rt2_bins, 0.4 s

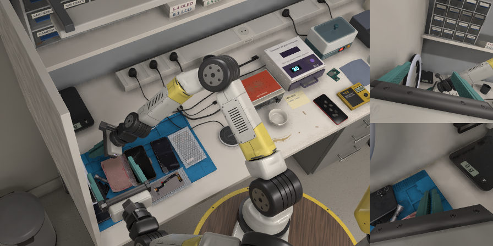R 725 -253 37, 63 17 -76, 39 -92 11, 6. L 555 -44 381, 68 -72 -14, -73 -69 -2, 110. Camera 297 470 1474, 8 -55 -83, -97 -25 8

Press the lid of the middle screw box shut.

0 95 121 175 128 128 128 147 127 128 128 128 128 128 0
